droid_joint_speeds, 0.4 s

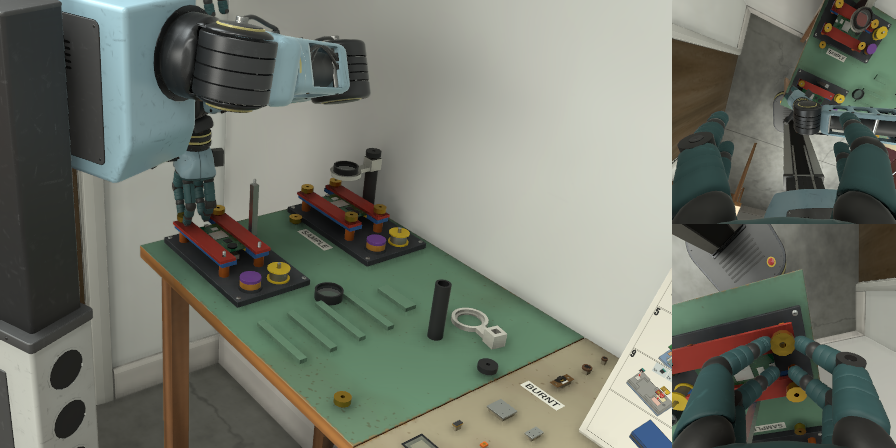R joints 79 5 -111 94 -104 70 -141, 351 52 67, 0 0 -100, 58 82 0, 20, tips 18 -19 131, 19 17 130, -19 12 129, -19 -13 129. L joints 128 36 -97 104 -57 97 -22, 398 108 438, 0 0 -100, 0 -100 0, 112, tips 19 66 131, 19 -66 131, -19 -66 131, -19 66 131. Torso joints 755. Base. Camera -737 -825 759, 79 42 -45, 50 -86 8

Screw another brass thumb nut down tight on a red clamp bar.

[-0.13, 0.11, 0.10, 0.16, -0.17, 0.13, 1.99, 0.97, 0.000, 0.023, -0.012, 0.000, -0.033, -0.021, 0.000, -0.029, -0.018, 0.000, 0.031, -0.017, 0.00, 0.00, 0.00, 0.00, 0.00, 0.00, 0.00, 0.00, 0.000, 0.000, 0.000, 0.000, 0.000, 0.000, 0.000, 0.000, 0.000, 0.000, 0.000, 0.000, 0.000, 0.000, 0.000, 0.000]
